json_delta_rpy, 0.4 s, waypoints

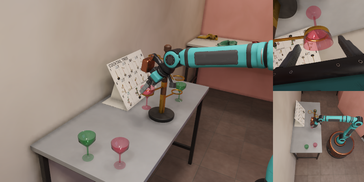R 685 134 221, 57 15 -81, -26 97 0, 100. Camera -118 902 707, 69 -59 -42, -64 -77 4

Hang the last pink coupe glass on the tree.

{"arm": {"position": {"x": -54.4, "y": 23.4, "z": 43.0}, "rotation": {"roll": -0.7, "pitch": 2.6, "yaw": 4.0}}}
